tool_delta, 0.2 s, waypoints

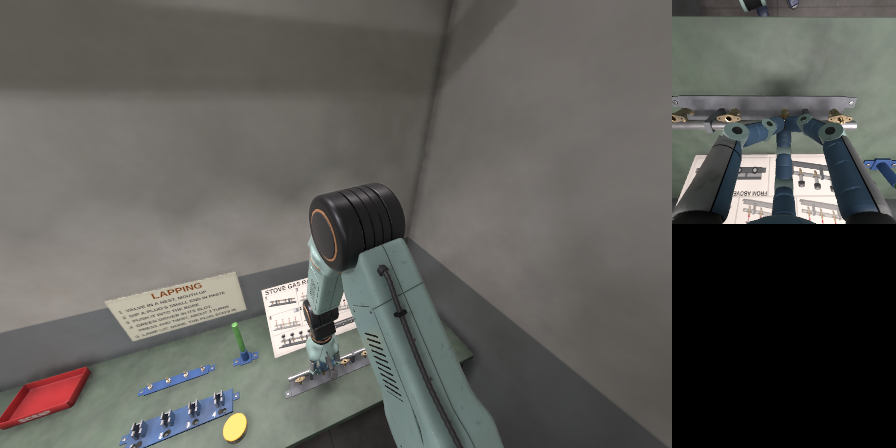R -39 719 387, 0 100 0, -99 0 15, 0, tips 0 -8 145, 8 5 145, -6 3 146. Base. Camera 800, 0 49 87, 100 0 0

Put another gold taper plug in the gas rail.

R499499501500500500499t501507496i490492493m507498496
